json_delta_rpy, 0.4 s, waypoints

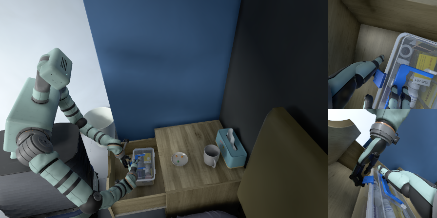R 525 -68 389, 10 44 -89, 37 82 44, 9, tips 58 74 73, 25 92 100, 5 97 107. L 518 -33 387, 73 -44 -53, 45 -28 85, 0, tips 55 -80 67, 20 -67 88, 4 -71 93. Base. Camera 573 -869 1546, 14 75 -65, 98 -21 -3

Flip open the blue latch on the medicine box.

{"right": {"position": {"x": -0.9, "y": -0.6, "z": -3.3}, "rotation": {"roll": -0.8, "pitch": 0.1, "yaw": 0.3}, "grip": 0.00, "thumb": {"thumb_x": -0.6, "thumb_y": 0.6, "thumb_z": -0.3}, "index": {"index_x": -1.0, "index_y": -8.1, "index_z": 2.0}, "middle": {"middle_x": 3.0, "middle_y": -3.1, "middle_z": 0.0}}, "left": {"position": {"x": -4.4, "y": 0.8, "z": 8.9}, "rotation": {"roll": 0.0, "pitch": 0.1, "yaw": 0.0}, "thumb": {"thumb_x": -0.4, "thumb_y": -0.5, "thumb_z": 0.1}, "index": {"index_x": -0.1, "index_y": 0.5, "index_z": -0.4}, "middle": {"middle_x": 0.2, "middle_y": 0.3, "middle_z": -0.2}}}
